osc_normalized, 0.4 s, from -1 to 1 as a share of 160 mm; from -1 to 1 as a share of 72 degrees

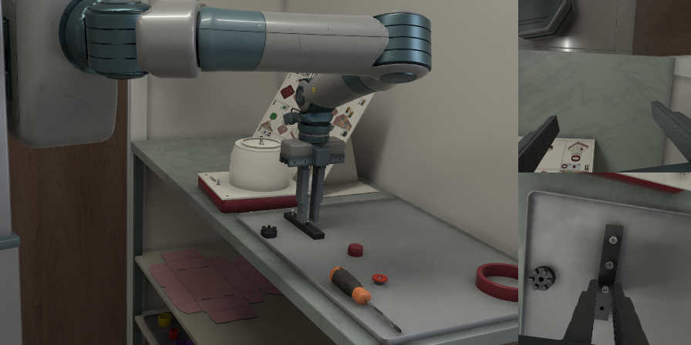R 528 -187 37, 0 0 -100, 98 -20 0, 19. L 596 446 267, 0 0 -100, 0 100 0, 128. Base. Camera -429 -1273 554, 58 76 -28, 81 -59 5

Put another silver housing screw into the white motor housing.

[0.004, 0.000, 0.001, -0.001, 0.002, 0.000, 0.88, 0.000, 0.000, 0.000, 0.000, 0.000, 0.000, -1.00, 0.000, 0.000, 0.000]
